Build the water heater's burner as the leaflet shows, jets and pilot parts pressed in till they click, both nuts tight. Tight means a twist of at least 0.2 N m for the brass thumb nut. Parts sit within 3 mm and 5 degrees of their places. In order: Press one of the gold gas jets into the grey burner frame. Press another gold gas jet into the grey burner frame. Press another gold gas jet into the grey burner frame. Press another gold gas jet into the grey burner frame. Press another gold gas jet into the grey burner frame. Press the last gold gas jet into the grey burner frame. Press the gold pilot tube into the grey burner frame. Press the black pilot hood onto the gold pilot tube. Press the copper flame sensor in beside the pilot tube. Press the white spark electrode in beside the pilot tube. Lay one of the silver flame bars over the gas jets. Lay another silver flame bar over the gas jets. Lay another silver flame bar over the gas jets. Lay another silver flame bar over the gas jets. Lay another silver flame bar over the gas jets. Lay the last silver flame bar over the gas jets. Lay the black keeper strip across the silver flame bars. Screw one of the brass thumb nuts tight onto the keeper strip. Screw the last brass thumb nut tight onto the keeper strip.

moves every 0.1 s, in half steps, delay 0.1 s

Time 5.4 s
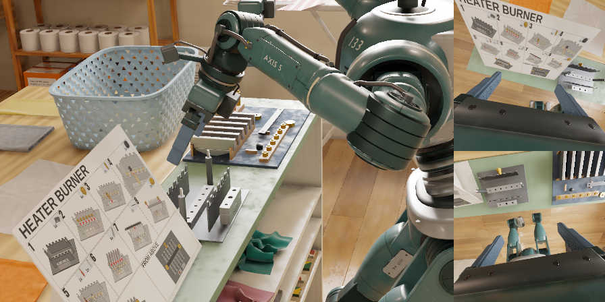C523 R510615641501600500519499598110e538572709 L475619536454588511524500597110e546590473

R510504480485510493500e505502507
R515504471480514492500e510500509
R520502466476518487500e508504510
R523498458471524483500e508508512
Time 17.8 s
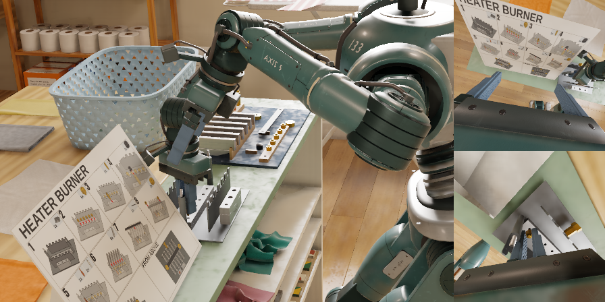C523 R470685604501600500429500570012e508611665 L475619536455588511524500597110e546591473

R500502500
R500504500
R500506500502500499500
R500508500
R500510500
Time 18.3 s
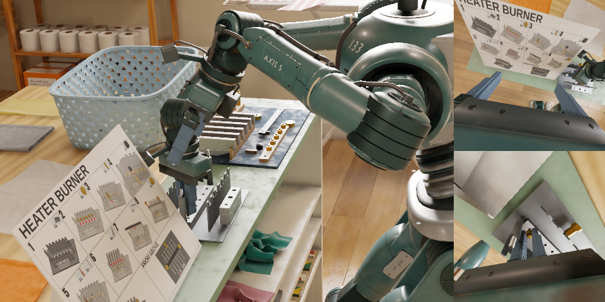C523 R470686604501600500429500570012e508612665 L475619536455588511524500597110e546591473

R500512500
R500510500
R500508500
R500508500
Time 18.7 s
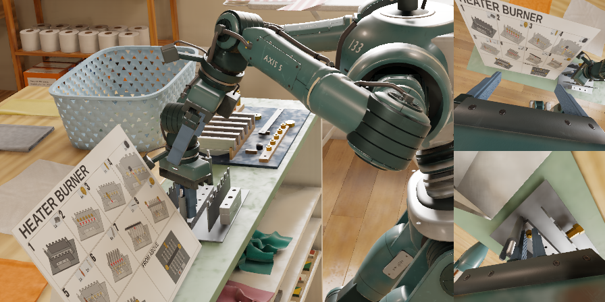C523 R470688604501600501429500570012e508613664 L475619536455588511524500597110e546591473

R500506500
R500510500
R503512501
R503514501
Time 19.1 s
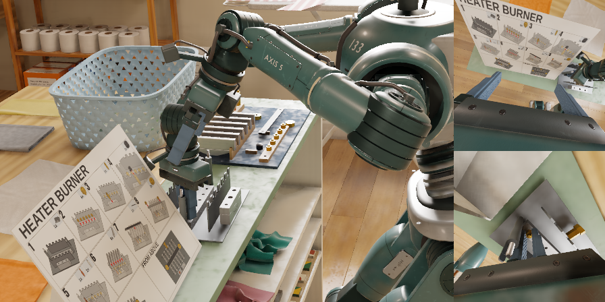C523 R470689604501600501429500570012e508614664 L475619536454588511524500597110e546591473

R503516501
R501520502
R503520501
R503522501
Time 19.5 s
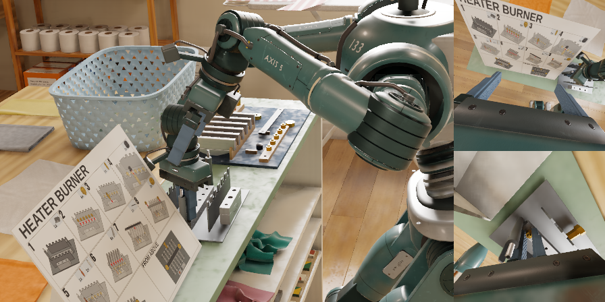C523 R470689604500600501429500570012e508614664 L475619536454588511524500597110e546591473

R503524501
R503526501
R500500500
R501500502
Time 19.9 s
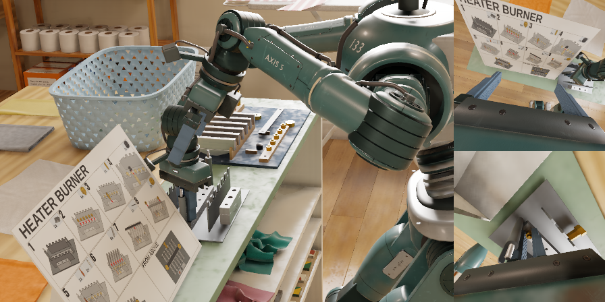C523 R470690604500600501429500570012e508614664 L475619536454588511524500597110e546591473

R501500502500500500500
hold
hold
hold
R503498501
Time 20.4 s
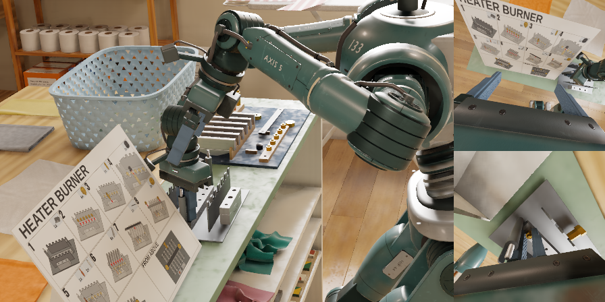C523 R470690604500600501429500570012e508614665 L475619535455588511524500597110e546591473

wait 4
R500500500
hold
hold
hold
R500500500500500500510
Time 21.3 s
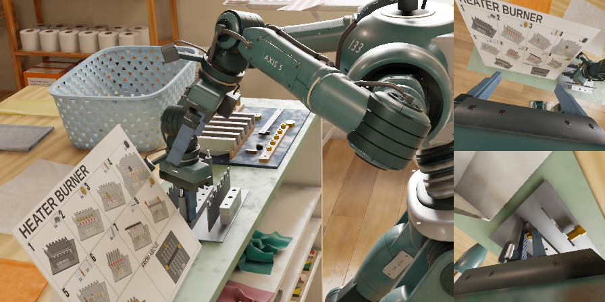C523 R470690604500600501429500570012e508614664 L475619536455588511524500597110e546591473

R500500500500500500509
hold
hold
R500492500
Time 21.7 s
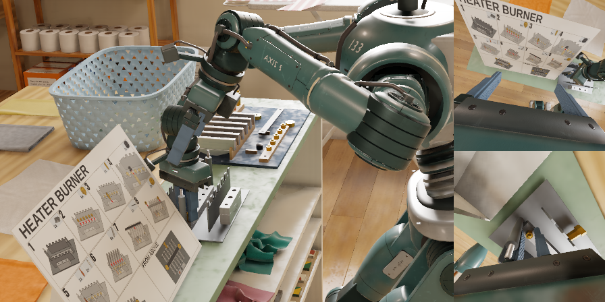C523 R470690604500600501429500570021e508614664 L475619536455588511524500597110e546591473

R503474501
R505450507
R510428518
R518422532500502500500
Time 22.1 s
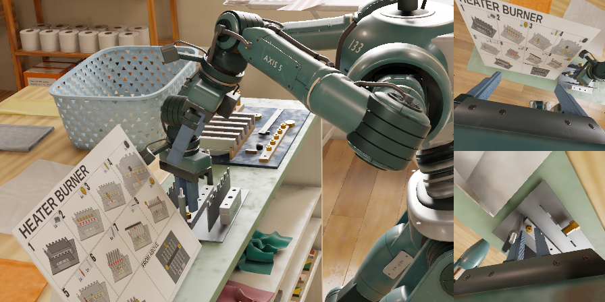C523 R471683605500600501429500570021e508612666 L475619536455588511524500597110e546591473

R531432557e514450571
R540448577
R549468591
R550486595499502498500
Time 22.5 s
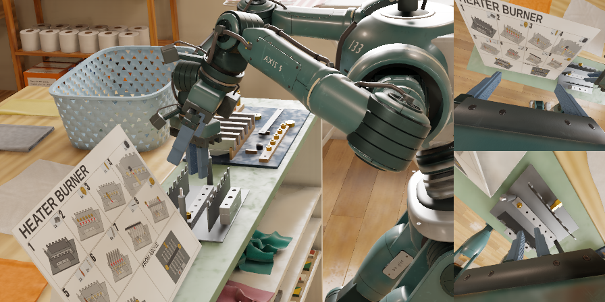C523 R478669618500600501430499571021e511602680 L475619536455588511524500597110e546591473

R551498597e544492595
R551504597e551490590
R552506598
R552506598
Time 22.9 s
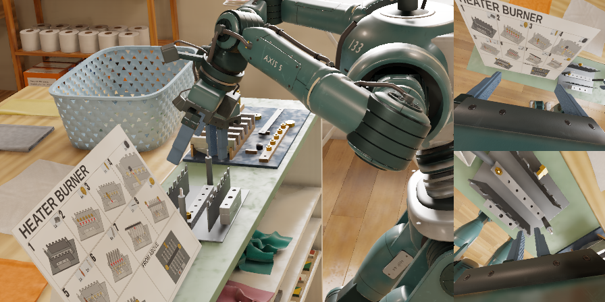C523 R487669635500600500430500572021e520600700 L475619536454588511524500597110e546591473

R552506598502502499500
R552506598
R552506598e587500571
R552506598
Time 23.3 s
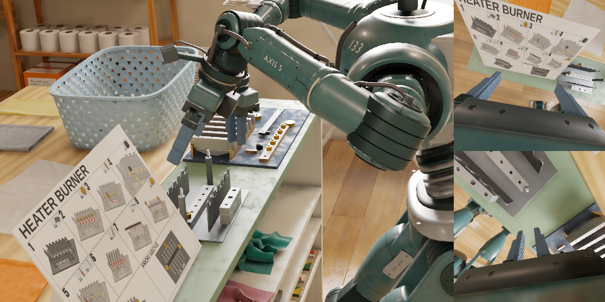C523 R499670658500600500431500572021e535601718 L475619536455588512524500597110e546591473

R551508597501502497500
R553512598 L500500500
R552520594
R549534591500502500500
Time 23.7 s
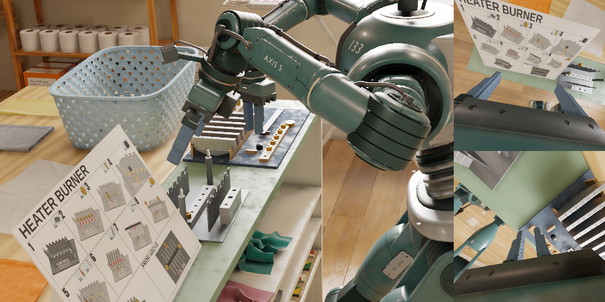C523 R509671675501600500431501573021e556602731 L475619536455588511524500597110e546591473

R541552579
R531560557
R518558532
R507542513e499506503
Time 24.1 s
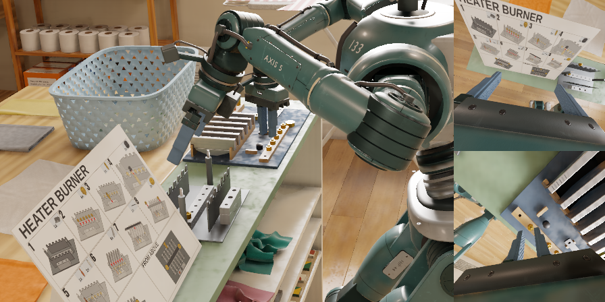C523 R518682691501600499432502573021e574608736 L475619536454588511524500597110e546591473

R501522504e492500501
Re494496500
R500500500
hold
hold
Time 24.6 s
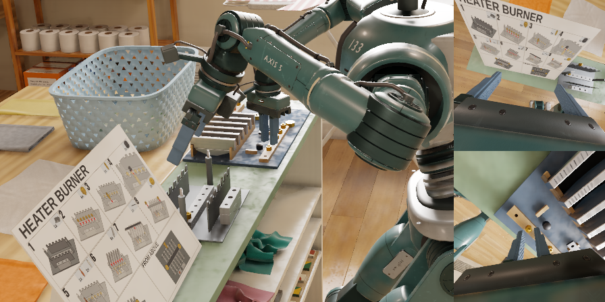C523 R519686692501600499432501573021e574608736 L475619536455588511524500597110e546591473

R499510498
R499518496
R499522496
R499518498
R500510500
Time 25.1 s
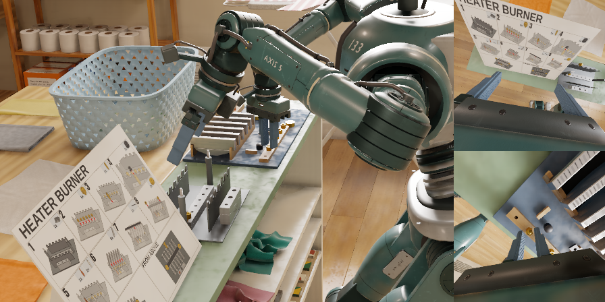C523 R518689692501600499432501573021e573609736 L475619536455588511524500597110e546591473

R500504500
hold
hold
R500500500499502498479
hold
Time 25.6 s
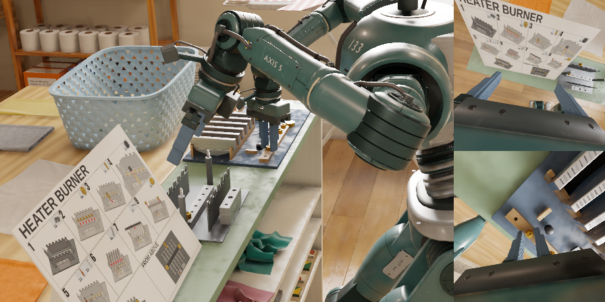C523 R518691692501600499432501573021e572609736 L475619536455588511524500597110e546591473

R500500500500500500500
hold
R500496500
R500480500
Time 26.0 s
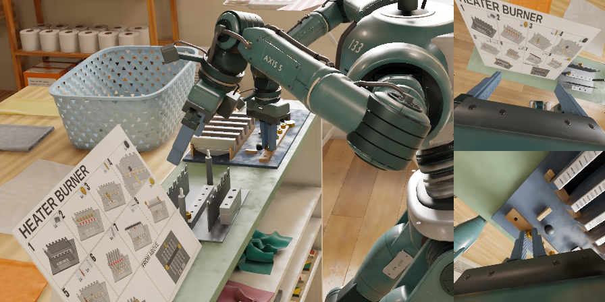C523 R518691692502600499432502574012e572609736 L475619536455588511524500597110e546591473

R497458497
R491432486
R482418468
R469424443502498499500e445468490
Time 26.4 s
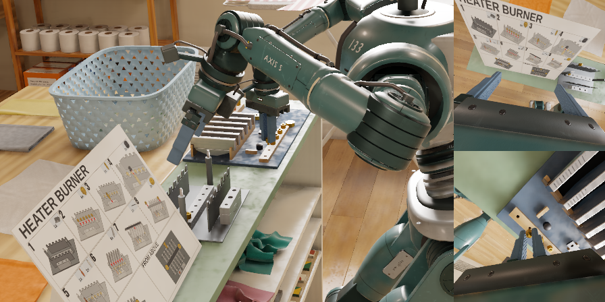C523 R518685691501600499432502574012e573608736 L475619536454588511524500597110e546591473

R458440422e414464477
R449462408500498500500
R445480403
R444494401498498501500
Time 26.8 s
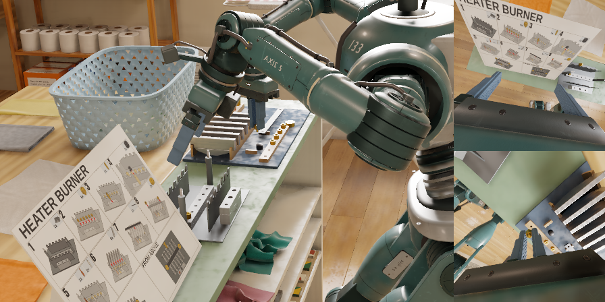C523 R511670679502600501432501573012e557602731 L475619536455588511524500597110e546591473

R443500399
R445502398e405490429
R443500399498498501500
R444500401
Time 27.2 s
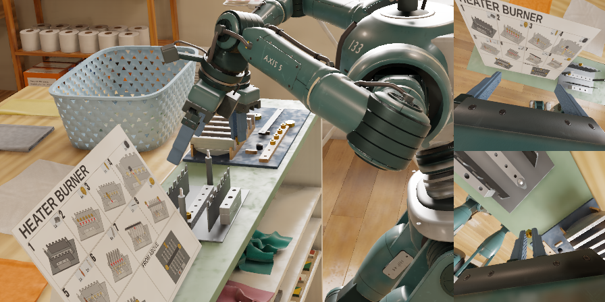C523 R499669659502600501431501572012e536600718 L475619536454588511524500597110e546591473

R445502398
R444504401
R444504401e444502407
R445512403501498502500
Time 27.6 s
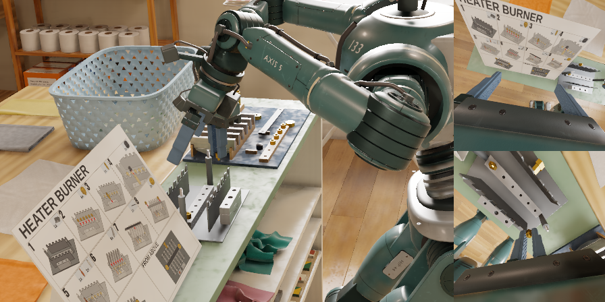C523 R486670635502600501430501572012e520601700 L475619536454588511524500597110e546591473

R446524407
R454546419
R462562435498498501500
R477564464
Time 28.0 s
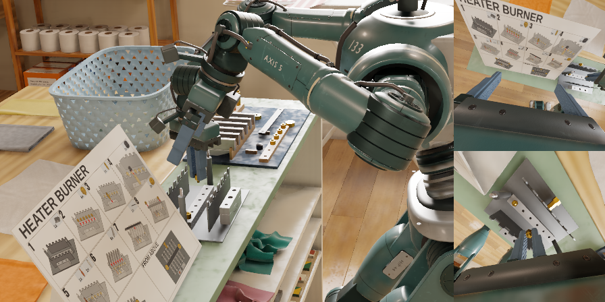C523 R475675616502600501430500571012e511605679 L475619535455588511524500597110e546591473

R490554489
R498532501
R499512503501500502500
hold
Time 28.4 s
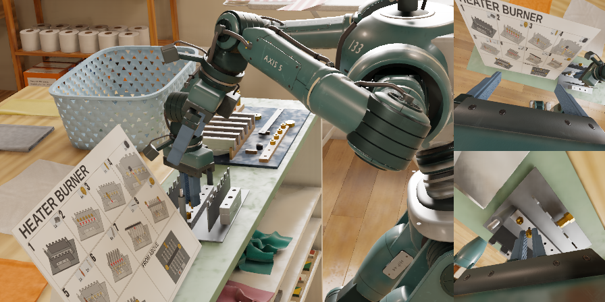C523 R472685611501600501429501571012e509612673 L475619536455588511524500597110e546591473

R500500500
hold
R500504500
R500506500
R500510500
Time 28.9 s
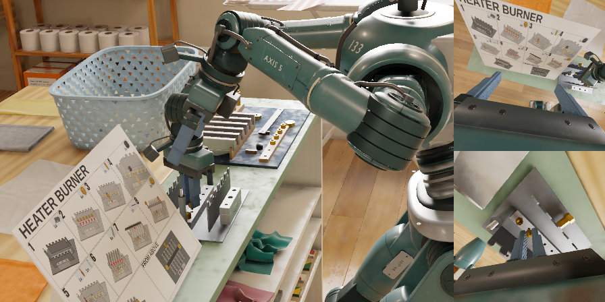C523 R472686611501600501429500571012e509612673 L475619536454588511524500597110e546591473

R500510500e498500494
R500510500e498500494
R500510500e499502496
R500510500
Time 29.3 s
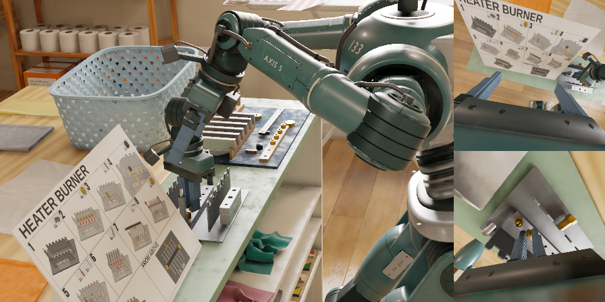C523 R472688611501600501429500571012e509612672 L475619536455588511524500597110e546591473

R501506502
R501508502
R501510502
R501512502
R501514502
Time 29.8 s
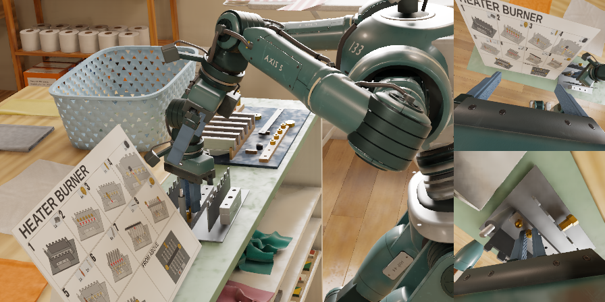C523 R472689611500600501429500571012e509613672 L475619536454588511524500597110e546591473

R501516502
R501520502
R501522502
R501522502
R501524502
